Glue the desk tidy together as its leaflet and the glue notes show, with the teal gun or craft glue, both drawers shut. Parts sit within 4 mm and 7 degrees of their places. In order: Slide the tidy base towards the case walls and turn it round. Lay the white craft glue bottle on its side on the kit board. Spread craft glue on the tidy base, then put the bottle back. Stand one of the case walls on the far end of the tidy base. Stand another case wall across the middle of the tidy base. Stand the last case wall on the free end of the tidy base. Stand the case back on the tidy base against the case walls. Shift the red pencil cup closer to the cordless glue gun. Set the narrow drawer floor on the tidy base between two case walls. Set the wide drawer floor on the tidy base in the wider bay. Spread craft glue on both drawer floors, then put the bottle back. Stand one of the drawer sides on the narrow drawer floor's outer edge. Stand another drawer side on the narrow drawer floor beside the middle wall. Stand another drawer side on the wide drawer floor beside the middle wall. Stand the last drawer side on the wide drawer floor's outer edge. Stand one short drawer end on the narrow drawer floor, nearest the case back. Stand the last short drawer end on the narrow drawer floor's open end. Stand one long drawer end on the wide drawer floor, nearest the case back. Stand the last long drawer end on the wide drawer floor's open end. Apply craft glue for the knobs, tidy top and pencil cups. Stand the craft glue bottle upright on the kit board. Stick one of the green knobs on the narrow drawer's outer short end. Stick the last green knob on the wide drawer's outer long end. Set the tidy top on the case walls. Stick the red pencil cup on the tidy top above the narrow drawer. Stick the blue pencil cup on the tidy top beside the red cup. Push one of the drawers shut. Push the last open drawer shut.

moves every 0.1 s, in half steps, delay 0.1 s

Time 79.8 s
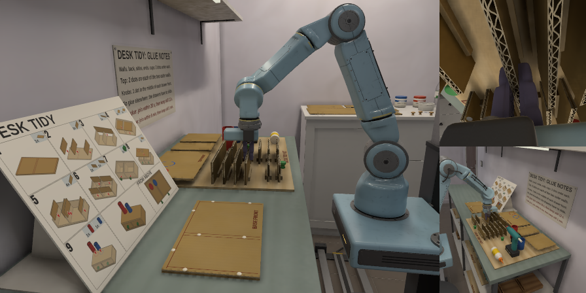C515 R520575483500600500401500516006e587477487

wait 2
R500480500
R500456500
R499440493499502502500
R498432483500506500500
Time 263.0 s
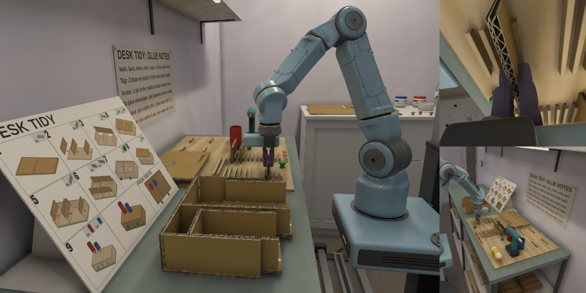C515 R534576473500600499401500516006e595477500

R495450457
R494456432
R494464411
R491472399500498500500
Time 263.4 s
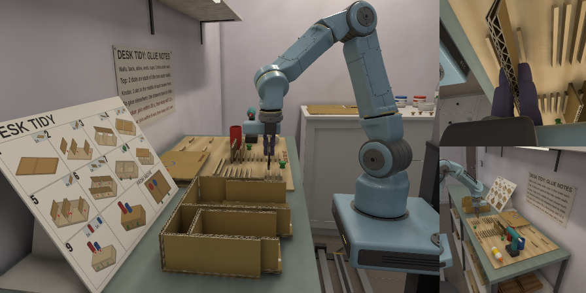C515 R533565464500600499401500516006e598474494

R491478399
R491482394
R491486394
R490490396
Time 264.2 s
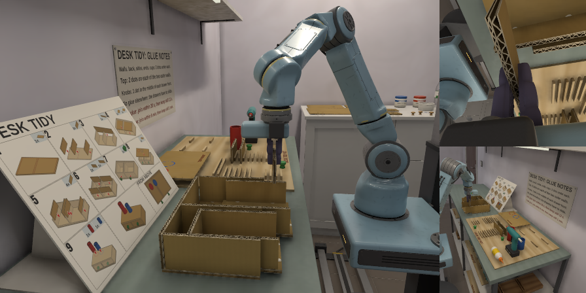C515 R529558419501600500401501515006e577480480

R490498396e443536439
R491500394
R492504397500498500500
R494506402
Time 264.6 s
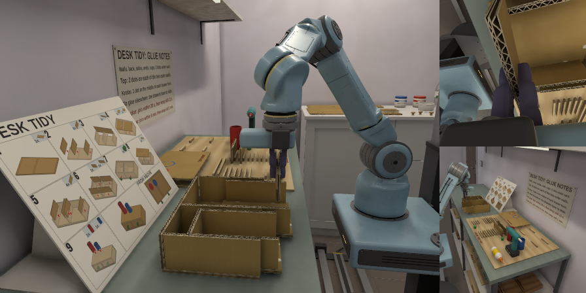C515 R527558396501600500401501516006e564488466

R493508413
R494512436
R497512458
R498508479
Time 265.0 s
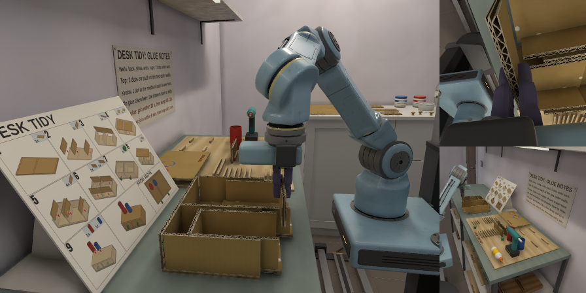C515 R525560377501600501401501515006e558496451

hold
hold
hold
R500514500
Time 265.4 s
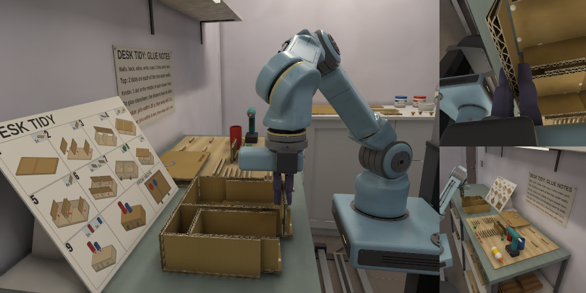C515 R525561374501600500401501515006e558498448

R499530502
R499540502
R500542500497500501500
R498544499e480516503
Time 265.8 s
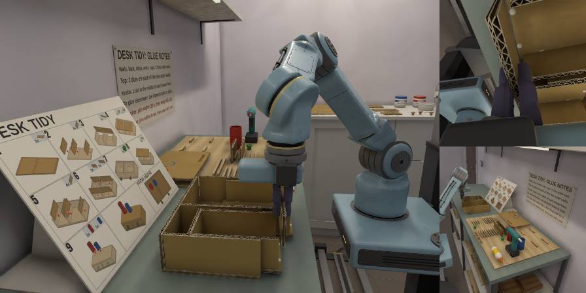C515 R525568374501600500401501515006e556499448

R497540501500500500500
R495532502
R495522502
R497514501
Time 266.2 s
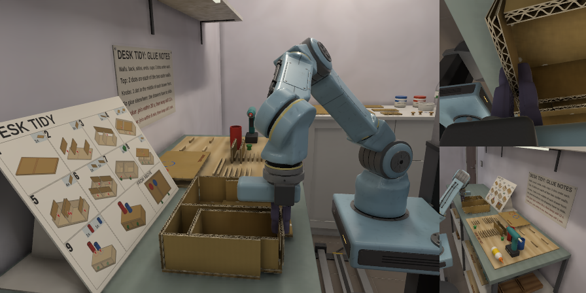C515 R524575374501600500401501515006e553502448

R500508500
R500504500
hold
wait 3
R500502500500500500510
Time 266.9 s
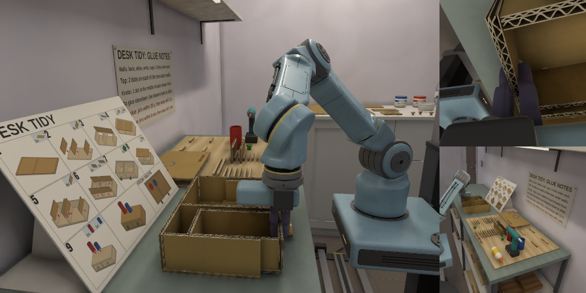C515 R524577375501600500401501515006e552503448

R500502500500500500509
hold
hold
hold
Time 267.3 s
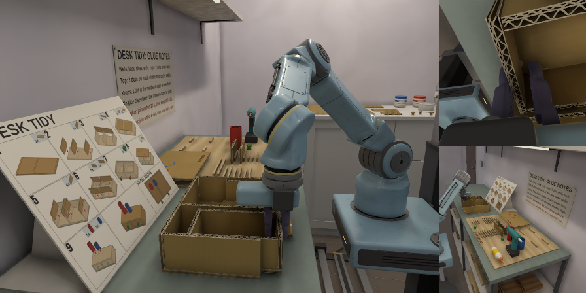C515 R524577375501600500401501515016e552503448

R504500500
R505500498
hold
hold
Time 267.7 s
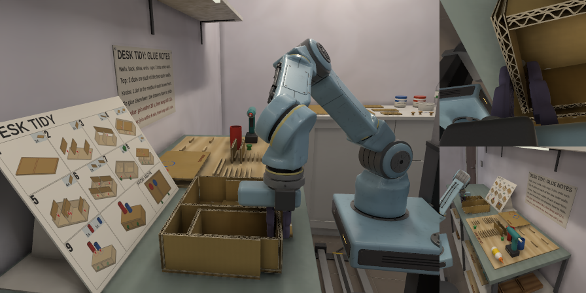C515 R525577374501600500401501515015e552503448

hold
R500480500
R500460500
R500452504
R501456512
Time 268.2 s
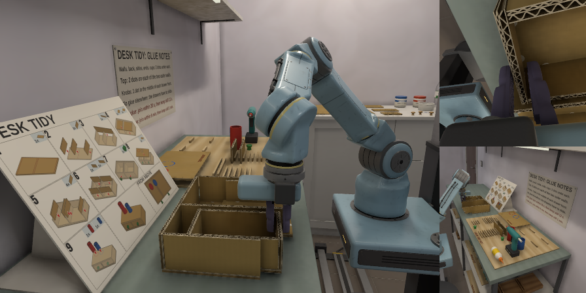C515 R525573374501600500401501515015e554501448

R499468533
R496478556
R495486580e514470565
R496490595e519468577
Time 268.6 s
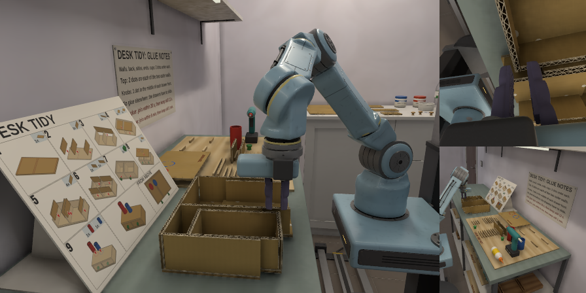C515 R524565382501600500401501515015e557496455

R496492604
R496494604
R495496601
R494498603
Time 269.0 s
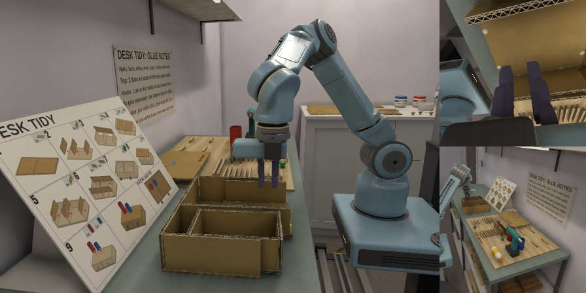C515 R524563403500600499401501515015e563488471

R495500605e539478565
R493500605500502500500e539482560
R493500605e542482553
R496500604e543484547
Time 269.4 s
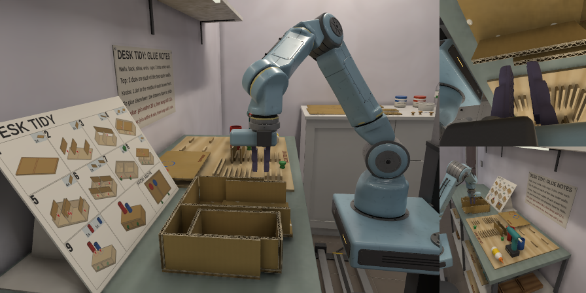C515 R522563426500600499401500515015e572483485

R496500604e542486544
R495500601e538490540
R495502605
R494502603
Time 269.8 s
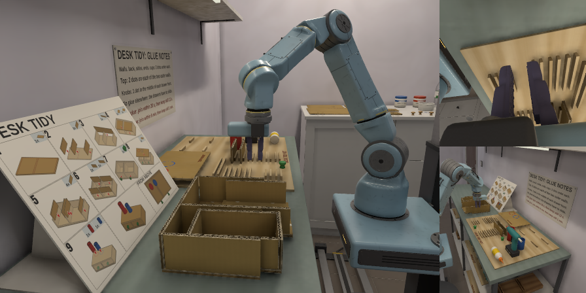C515 R522563449500600498401500515015e582480495

R493502605
R493502605
R496504604
R495504605e520506540
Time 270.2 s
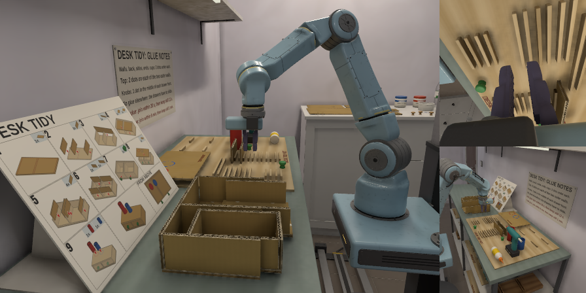C515 R521563472500600498401500515015e589479503

R495504605e517510542
R495504605e515512541
R495502601502502501500e512512538
R495502601
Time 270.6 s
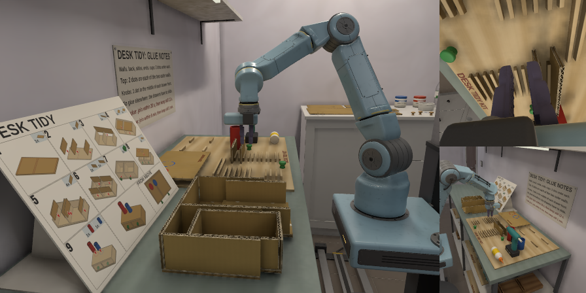C515 R520564495500600498401500515015e594481511

R494504596
R495504588
R496502565
R498502544
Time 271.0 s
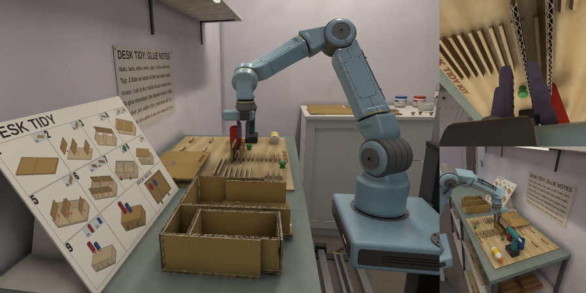C515 R519565516499600499401499516015e596484520

R499502520
hold
R500498500
hold
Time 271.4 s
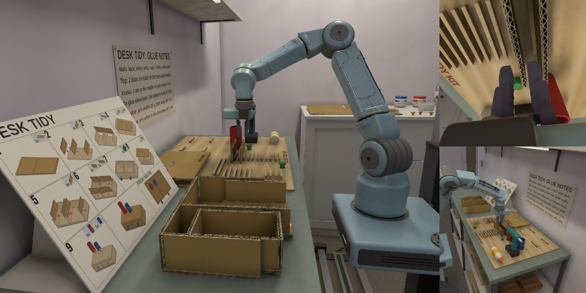C515 R519565522499600499401499516015e596485522

R500502500
R500518500
R500534500
R502544501
R501546498
